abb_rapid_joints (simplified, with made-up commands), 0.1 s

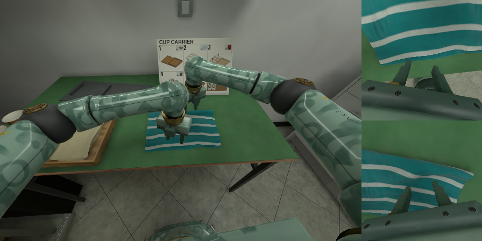R joints 93 23 -84 75 112 -105 69, 602 -122 76, 7 2 -100, 28 -96 0, 49. L joints 90 8 -86 95 117 -115 98, 444 -28 74, 0 0 -100, -45 -90 0, 49. Torso joints 253. Base. Head -9 49. Camera 180 -12 485, 65 -10 -75, -15 -99 0
T_ROB_R: MoveAbsJ [92.7,22.7,-84.4,75.0,112.5,-104.8,68.6], v10, fine, tool0;
T_ROB_R: g_MoveTo 49.2;
T_ROB_L: MoveAbsJ [90.0,8.0,-85.9,95.3,117.2,-114.9,98.2], v10, fine, tool0;
T_ROB_L: g_MoveTo 48.7;
Set_torso [253.0];
Set_base [0.0,0.0,0.0];
Set_head [-8.6,48.6];

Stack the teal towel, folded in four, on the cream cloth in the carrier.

T_ROB_R: MoveAbsJ [94.7,14.0,-85.4,60.8,111.1,-103.1,78.0], v600, fine, tool0;
T_ROB_L: MoveAbsJ [92.8,3.9,-88.0,92.3,117.9,-111.4,113.6], v200, fine, tool0;
Set_base [0.0,0.1,0.0];
